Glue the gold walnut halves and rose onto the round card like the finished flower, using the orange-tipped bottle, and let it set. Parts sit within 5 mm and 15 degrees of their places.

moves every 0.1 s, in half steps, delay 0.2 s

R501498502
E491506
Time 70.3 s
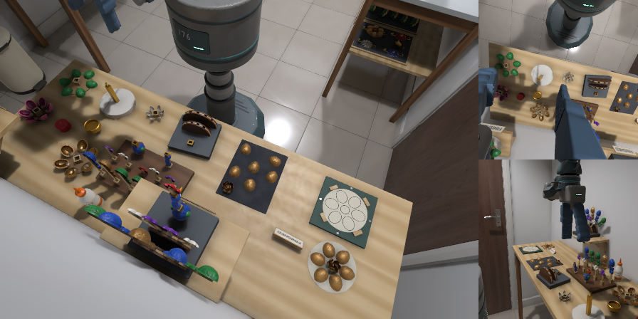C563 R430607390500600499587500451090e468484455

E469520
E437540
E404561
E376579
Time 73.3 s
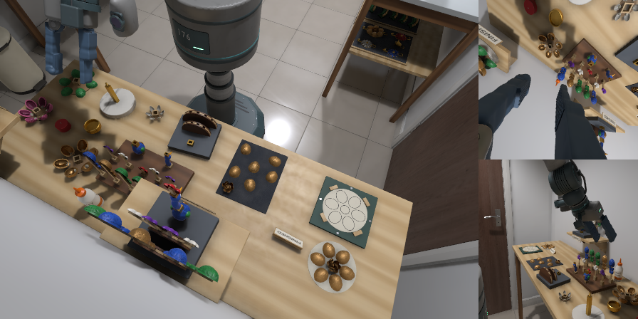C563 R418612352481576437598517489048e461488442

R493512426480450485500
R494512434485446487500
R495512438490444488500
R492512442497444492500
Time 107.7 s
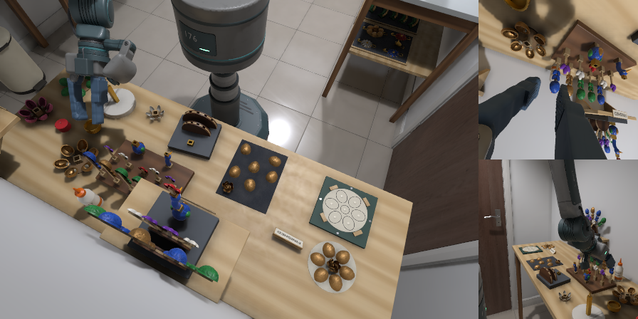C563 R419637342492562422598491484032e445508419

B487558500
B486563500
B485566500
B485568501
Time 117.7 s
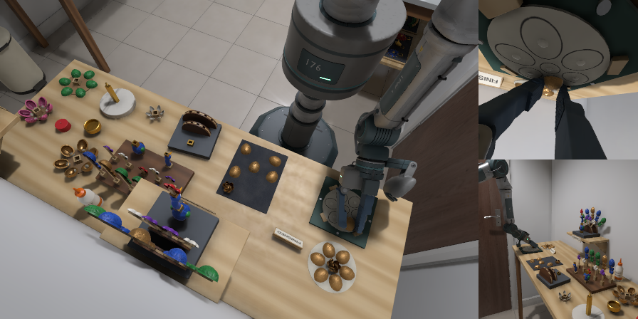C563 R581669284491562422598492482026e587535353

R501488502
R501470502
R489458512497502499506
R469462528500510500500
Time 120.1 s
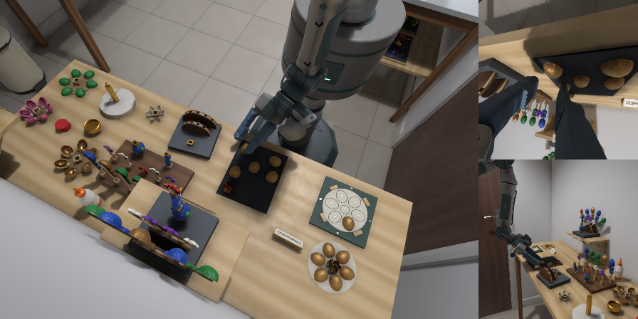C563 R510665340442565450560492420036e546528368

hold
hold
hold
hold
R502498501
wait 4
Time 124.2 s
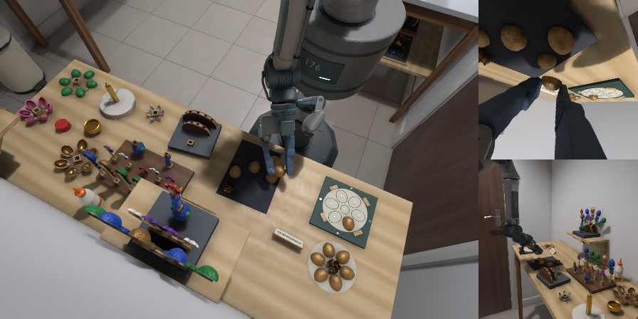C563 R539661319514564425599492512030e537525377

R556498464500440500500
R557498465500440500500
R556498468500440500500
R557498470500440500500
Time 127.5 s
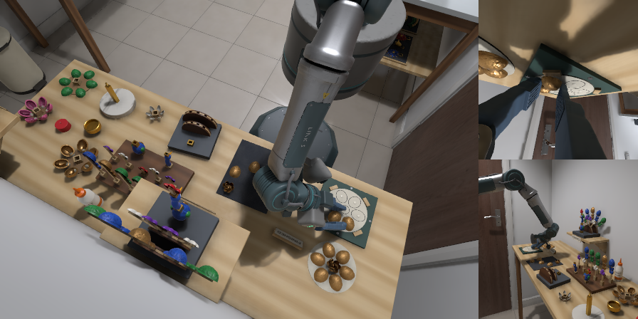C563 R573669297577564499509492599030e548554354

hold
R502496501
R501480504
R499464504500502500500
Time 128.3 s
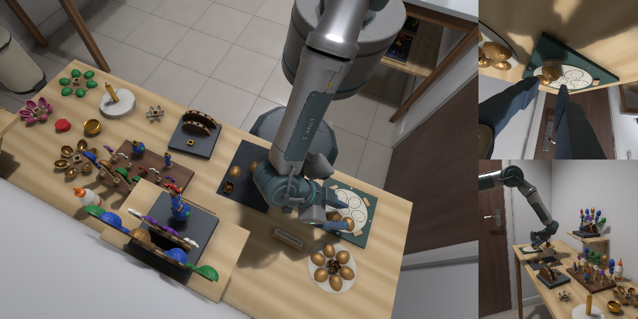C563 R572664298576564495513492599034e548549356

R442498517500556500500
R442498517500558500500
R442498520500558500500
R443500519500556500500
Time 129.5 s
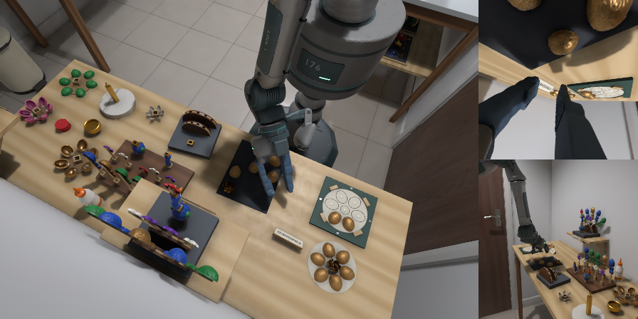C563 R536662309523564427597491523034e535529375

R440498521500558500500
R441498521498556500500
R441498520499556503500
R442498523501558502500
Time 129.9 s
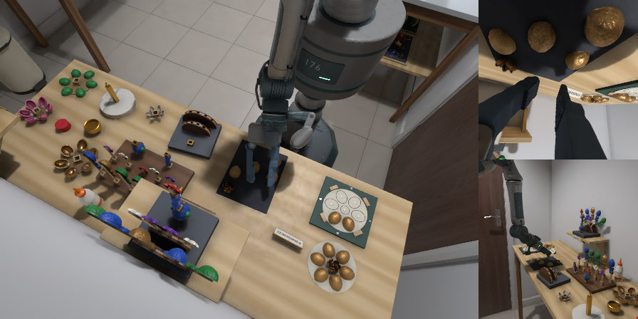C563 R523662313491564424598491481034e537527375

R445500521499554503500
R448502521500546503500
R457508516499528501500
R469510510499512501500
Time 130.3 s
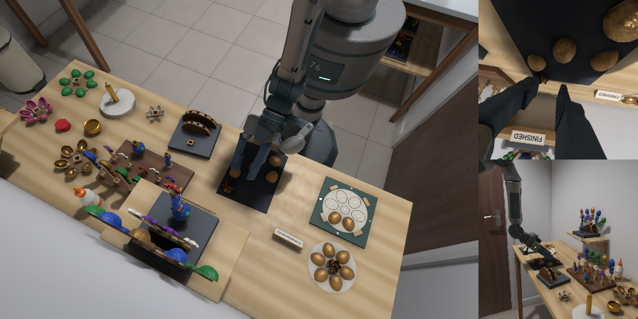C563 R510663318461564433582492444034e542527371

R483508504500504500500
hold
R503496500
hold
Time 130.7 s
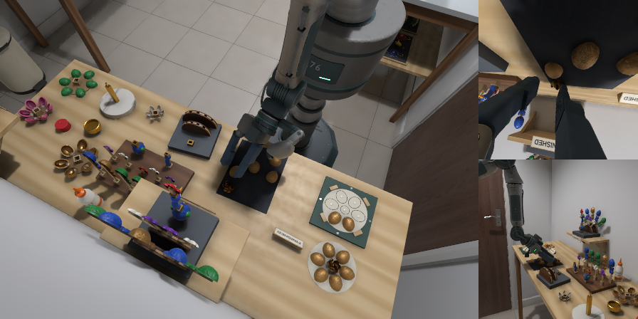C563 R503665321453564439574492434034e540530370

hold
hold
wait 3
R502508504500502500500
R502518504499504502500
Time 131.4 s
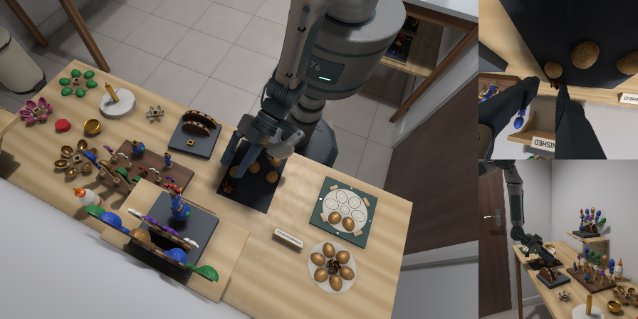C563 R503665320453564439574492434034e541530370

R503520503
R502516501500502500500
R500510503
R500506503
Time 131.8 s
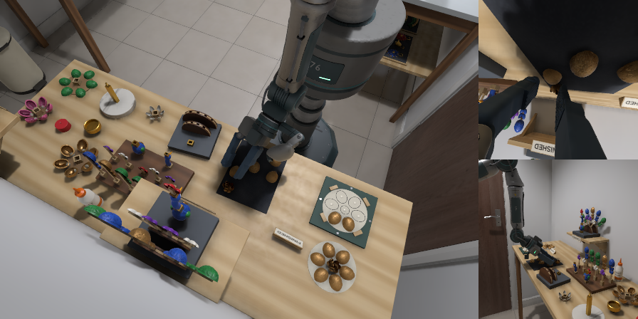C563 R503668321451563440573492432034e540533368

hold
hold
R502498501500500500486
hold
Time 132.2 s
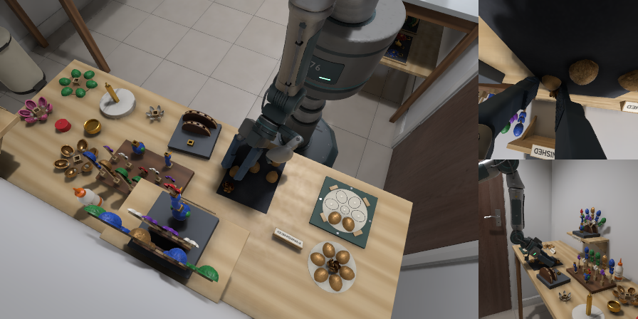C563 R503670321451564440573492432034e540535367

hold
hold
hold
hold
hold
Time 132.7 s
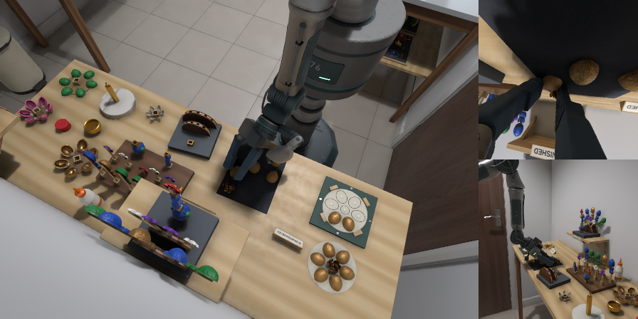C563 R503670321451564440573492432027e540535367

R502498501500500500504
hold
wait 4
R502480501
R503462500500498500500
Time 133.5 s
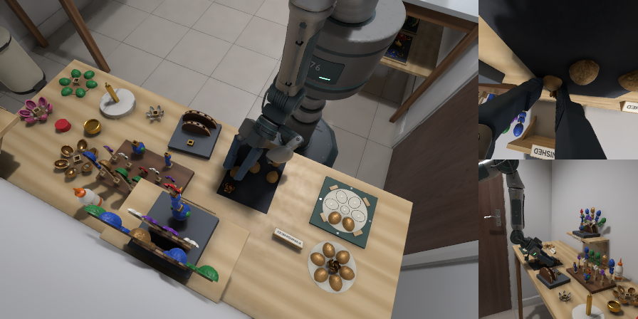C563 R503670321451564440573492432027e540535367

R514452498500492500500
R529456492500482500500
R555472483500464500500
R577488478499450499500
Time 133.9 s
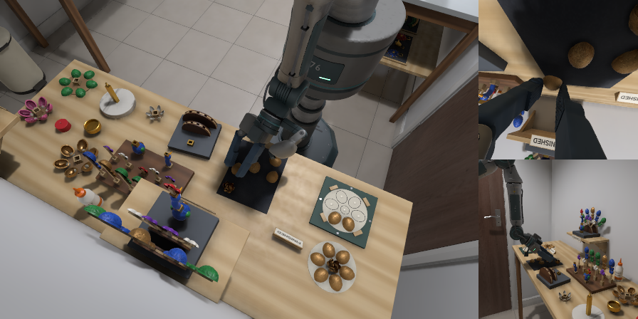C563 R505663320454564438576492435027e542529370

R588498477499442499500
R592498474499440498500
R593498475499440498500
R593496475499440498500
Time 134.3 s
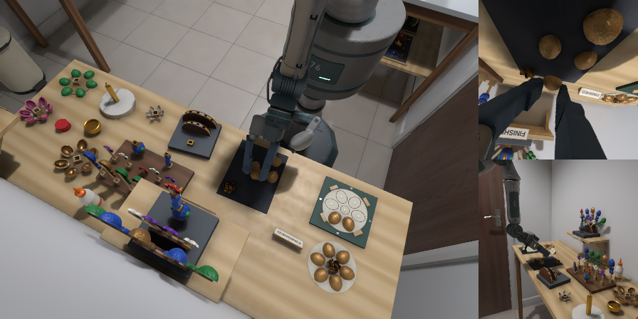C563 R521661316478564426594492466027e542526373

R591496476499440498500
R591498478500440498500
R592498479500440498500
R593498479500440498500
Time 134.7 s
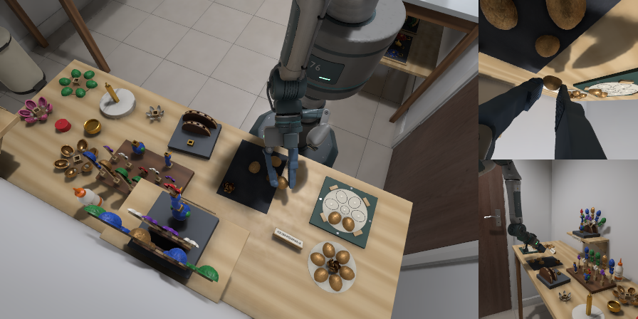C563 R540661310511564424599492508027e542526373

R592498479500440498500
R591498480500442500500
R582500483498450499500
R572504484498460499500
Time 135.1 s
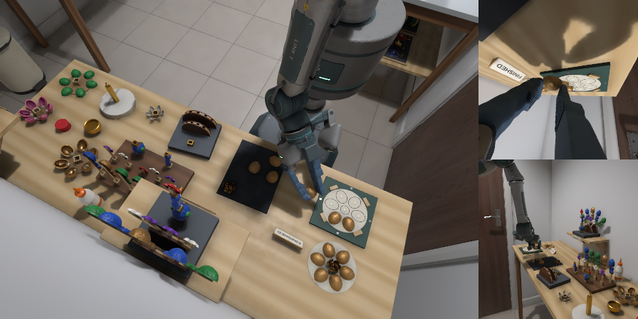C563 R560661305542564436587492549027e544528370

R553508490501474498500
R535510493
R518506498
hold
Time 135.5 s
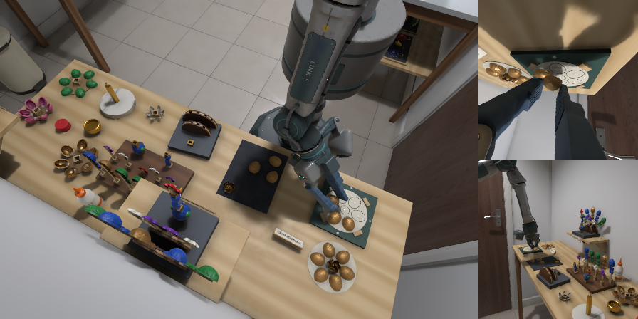C563 R573662302557564448572491569027e549531365

hold
hold
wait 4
R499508504498492499500
R498518506498486499500
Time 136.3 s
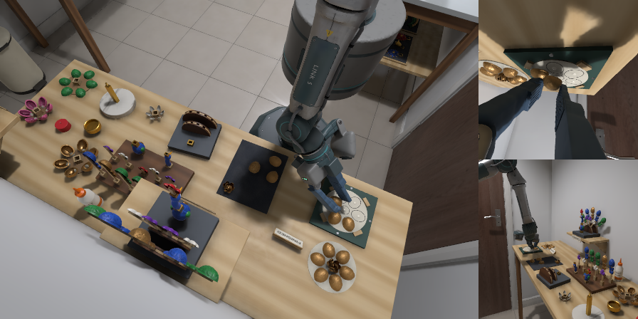C563 R574663302557564448572491569027e551532363

R497522505500488500500
R498518503
R500512503499498502500
R500508503
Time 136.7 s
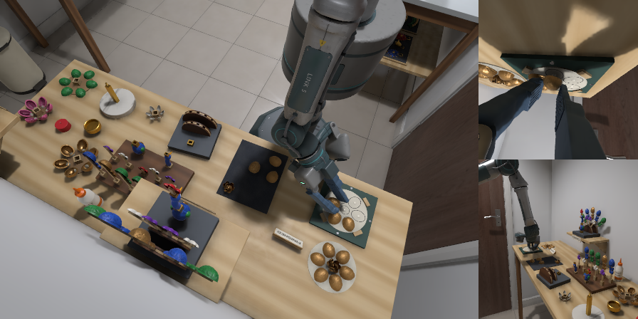C563 R574667302561563452567491574027e548536362

R500504503
R502502501
hold
hold
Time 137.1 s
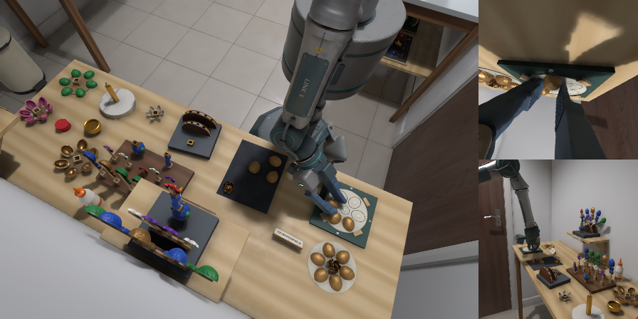C563 R574669302561563452566492574027e548538361

R502500501
R502498501500500500510
R502498501500500500505
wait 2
R500496500
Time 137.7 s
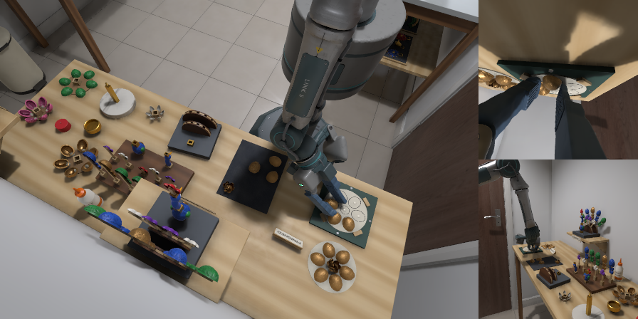C563 R574669303561563453566492575033e548538361

R500478503
R496462505500502500500
R481460511500518500500
R462472516500534500500
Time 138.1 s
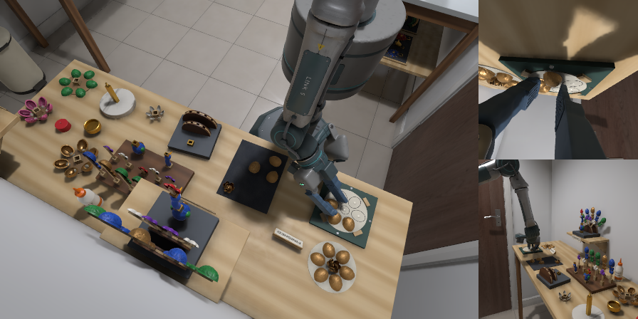C563 R574666302561563452566492574032e548537362

R447484519500548500500
R438494521500556500500
R435500524502560501500
R434500526502560501500
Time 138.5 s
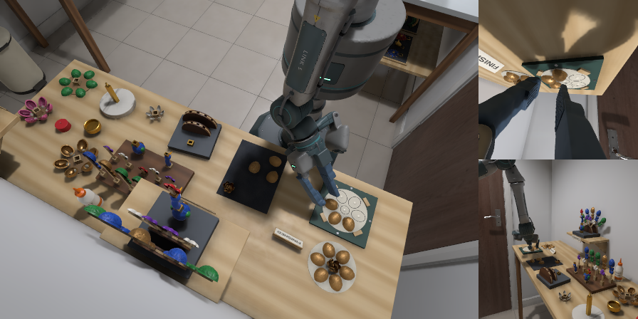C563 R565661305546563438584492553032e547529367

R435498526502560502500
R435500527500560502500
R434500526500560502500
R432500527500560500500
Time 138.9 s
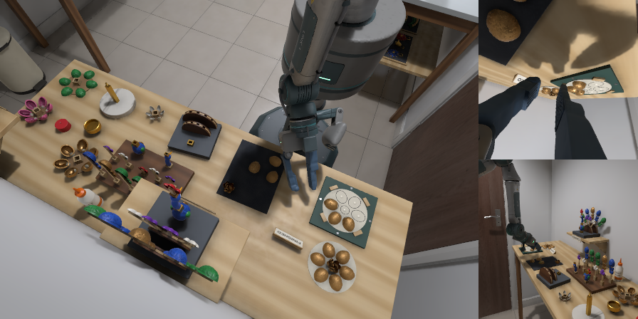C563 R551662311515564425599491512032e547526369

R434498526500560500500
R435500526501560502500
R435498526501560502500
R436500529501560502500
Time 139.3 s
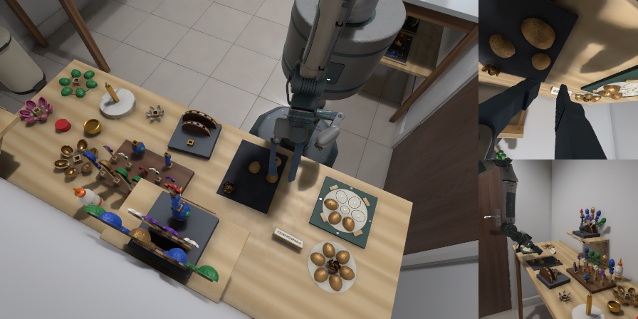C563 R536662316482564426595491469032e549526368

R439500528501556502500
R444504525500550500500
R454508518500532500500
R468512513500514500500
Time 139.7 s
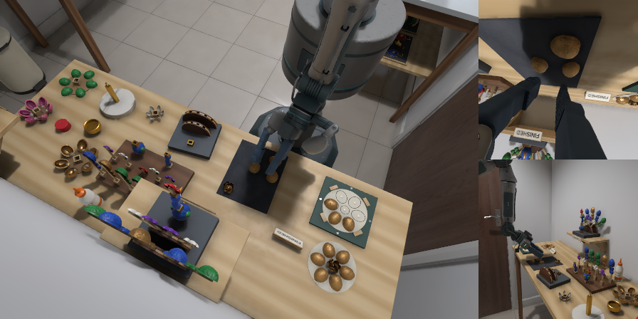C563 R523663322454565440574491433032e554526366

R483508508
R495502504499502502500
hold
hold
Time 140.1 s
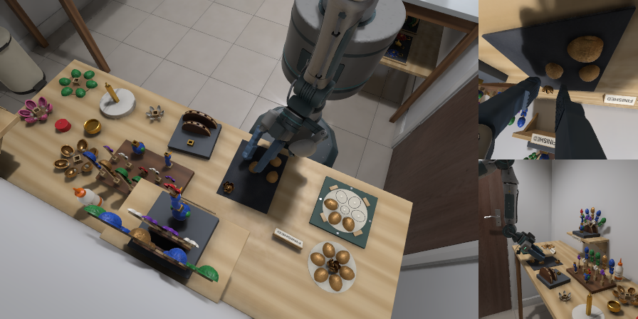C563 R517665325448565445567491426032e553528365

hold
R500496500
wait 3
R500510500
R500520500
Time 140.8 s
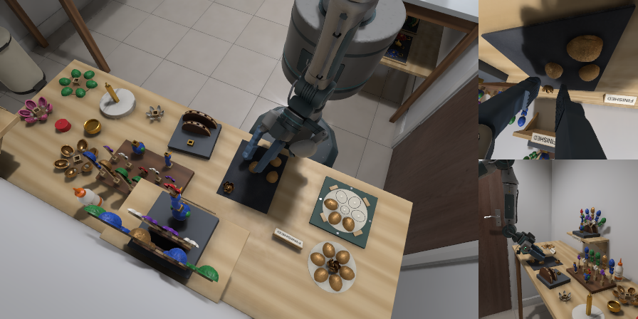C563 R517665325447565445566491426032e553528364

R500522500
R500516500
R502512501
R502506501
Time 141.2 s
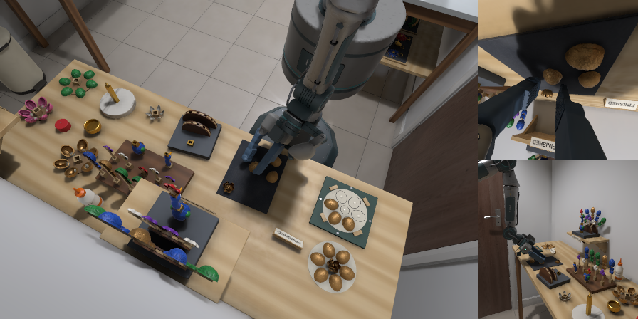C563 R517668324447565445566491426032e552532363

hold
hold
R499498502500500500488
hold
hold
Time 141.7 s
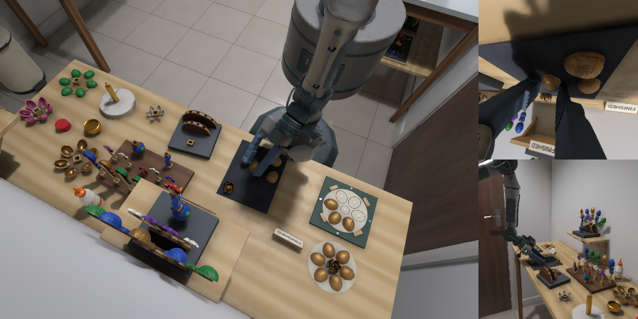C563 R517670324447565445566491426032e552534361

hold
hold
hold
hold
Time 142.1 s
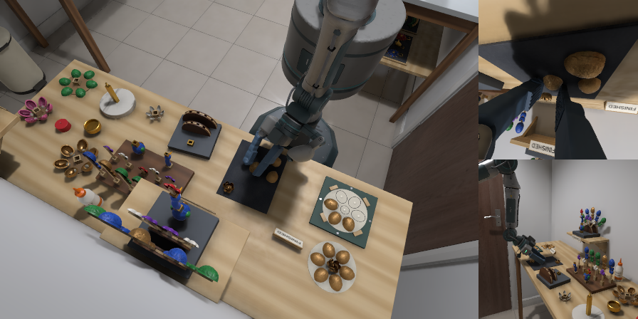C563 R516670324447565445566491426026e552534362

hold
R502482501
R503464502
R510452499500498500500
R523456494500494500500
R550472483500486500500
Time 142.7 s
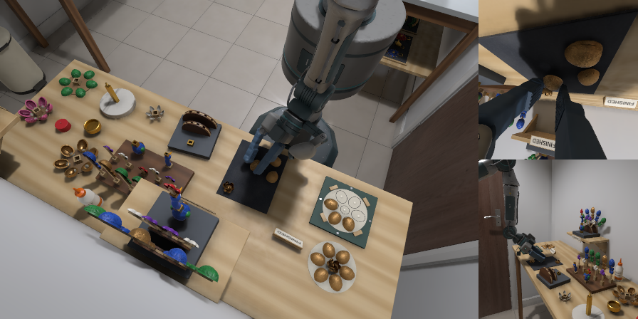C563 R517666324447565445567491426026e553531363

R577488475500478500500
R592496468500474500500
R598498468500474500500
R597498469500472500500
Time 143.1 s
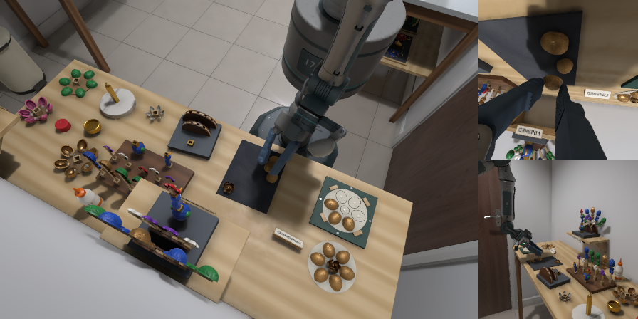C563 R529661320454565439575492434026e560525365

R596496468499472499500
R597496467499472499500
R597496466499472498500
R594498469500472500500
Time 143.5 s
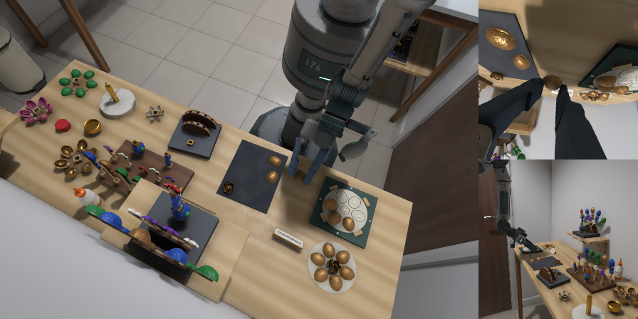C563 R550661312466565432586492450026e572525361

R590498473500474500500
R577500477501478497500
R562502481501484497500
R545508487499490498500
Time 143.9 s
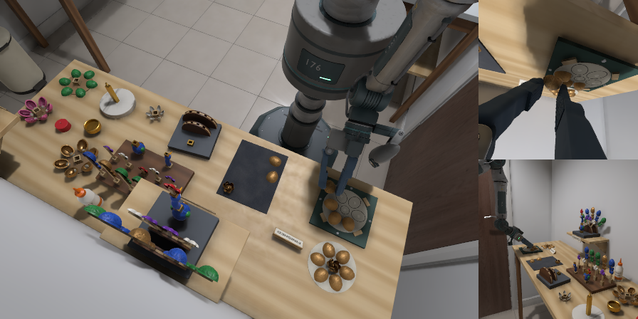C563 R570661306480565427594492467026e583525360

R530510493
R514506498
hold
hold
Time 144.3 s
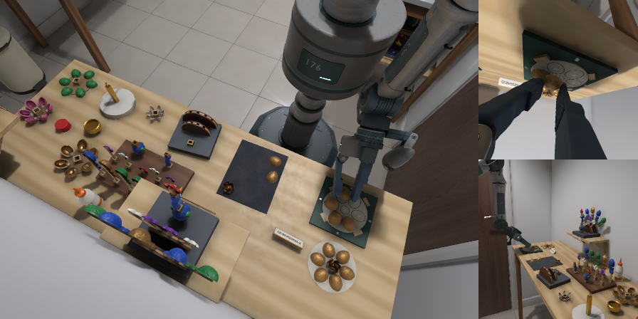C563 R579663303485565426596491473026e589527358

hold
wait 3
R497496503
hold
R499498503
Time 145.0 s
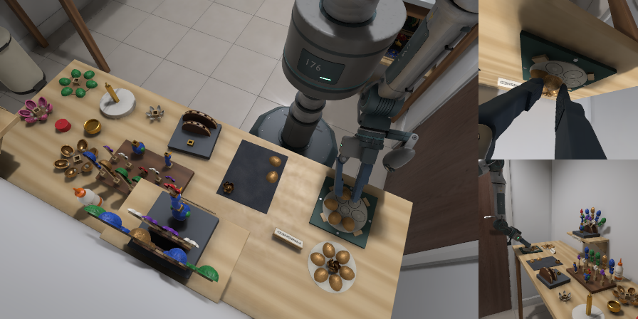C563 R579663303485565426596491473026e589527358

hold
hold
hold
hold
hold
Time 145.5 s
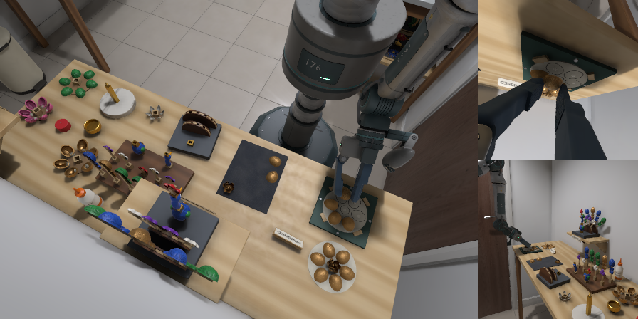C563 R579663303485565426596491473026e589527358

R499506503500498500500
R501516502500496500500
R501518502500496500500
R499516503
R499512503
R499508503
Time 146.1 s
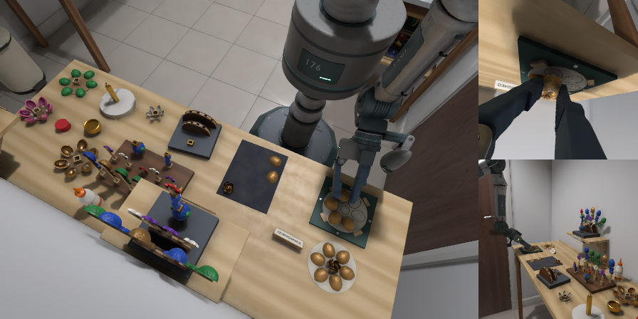C563 R579666302486565425596492475026e588530356

R499504503
hold
hold
R499500503500500500510
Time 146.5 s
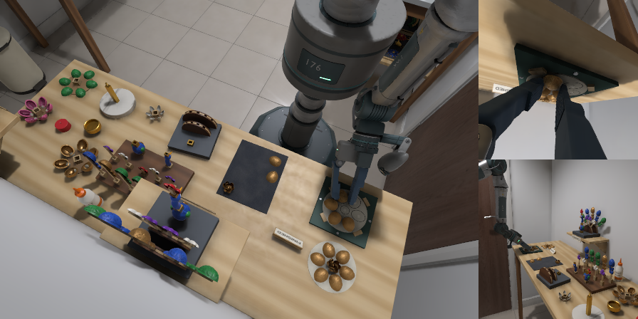C563 R579669303486565425596492475026e588532355

R499500503500500500504
hold
hold
hold
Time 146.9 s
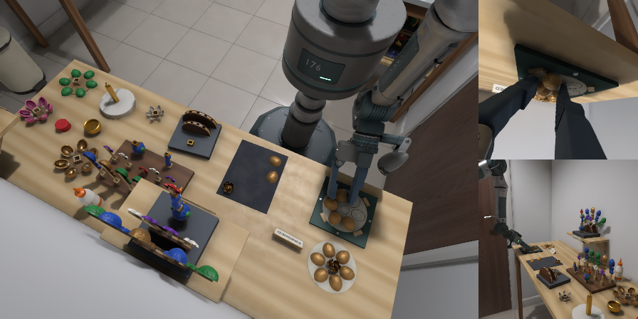C563 R579669303486565425597492475036e588532355

hold
R499494503
R501480502
R496462502498502501500
R477460508498510501503
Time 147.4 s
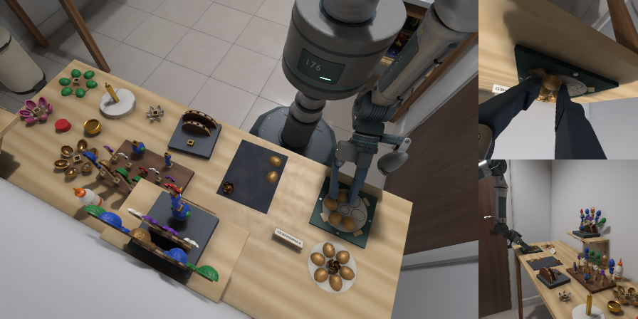C563 R579669303486565425596492475030e588532355

R454470515500520500500
R434484519500530500500
R423494521500536500500
R418498523500538500500
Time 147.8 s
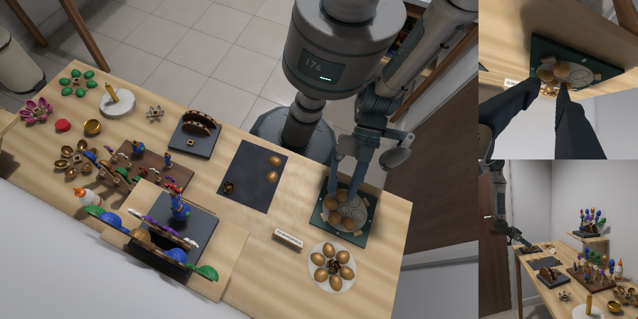C563 R575662304481565426594492468033e587526359

R418498525498538501500
R418498525498538501500
R417500525500538503500
R417500527501538501500
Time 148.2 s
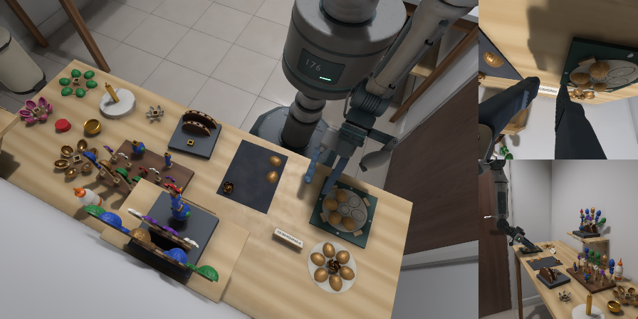C563 R558662308463565434583491444033e583526359

R419500526500538500500
R424500524499534502500
R433504522499530502500
R450510517500518500500
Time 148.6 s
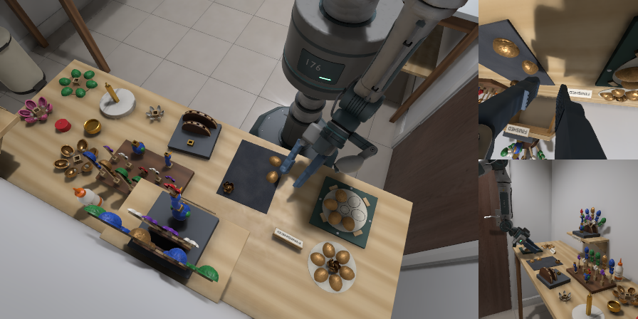C563 R540662313446565447564491424033e577526359

R466510511500508500500
R482506507
hold
hold
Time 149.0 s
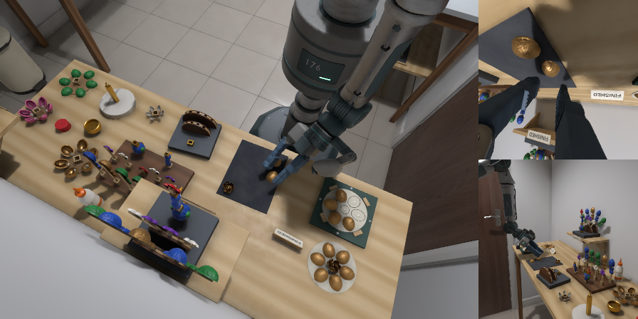C563 R529664316439565455553491416033e571529359

hold
hold
hold
hold
